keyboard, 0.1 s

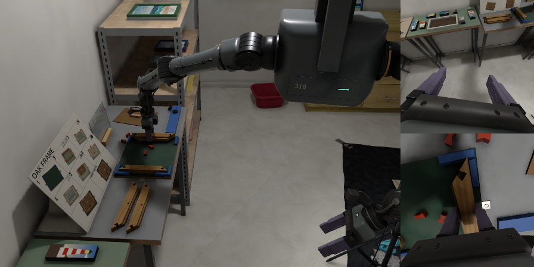R -272 1032 1526, 0 100 0, 7 0 100, 37. L 314 790 666, -74 67 10, 32 22 92, 94. Base. Camera 1061, -1 56 83, 100 2 0

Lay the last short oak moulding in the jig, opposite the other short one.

R> f5 x10
